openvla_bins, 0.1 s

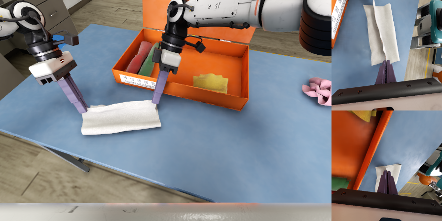R -33 -38 524, -29 82 50, 8 54 -84, 2. L -270 -7 504, 22 80 55, 9 55 -83, 2. Base. Head 0 55. Camera 460, 0 -57 -82

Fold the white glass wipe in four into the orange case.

128 128 128 128 128 128 0 128 128 128 128 128 128 0 128 128 128 128 128
